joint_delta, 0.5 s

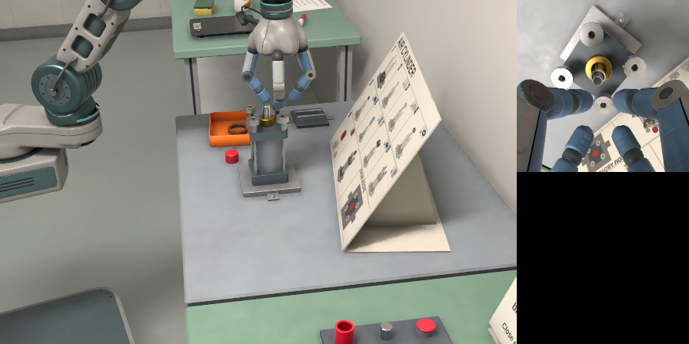R joints 30 4 29 59 -3 91 -9, 574 -334 207, 0 0 -100, 92 -39 1, 34, tips 0 -26 157, 26 0 158, 0 26 157, -27 0 157. Torso joints 524. Base. Camera 98 -1490 767, 30 81 -51, 93 -37 -4

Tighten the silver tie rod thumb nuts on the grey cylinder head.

R498464352695498456352499t500500500i500500499m500500500r500500500 B500500500
